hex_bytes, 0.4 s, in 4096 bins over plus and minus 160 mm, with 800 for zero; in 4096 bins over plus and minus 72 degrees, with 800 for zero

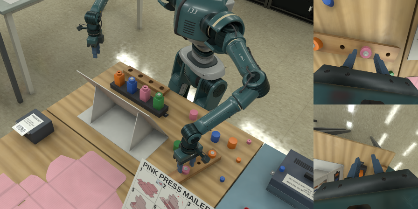R -275 1053 1446, 1 100 -1, 19 1 98, 33. L 168 1144 806, 1 100 0, -85 1 -53, 50. Base. Camera 2050, 3 70 71, 100 -4 0

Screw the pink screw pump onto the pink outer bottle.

800800800800800800B367F67FF88A8008008008B3800800800
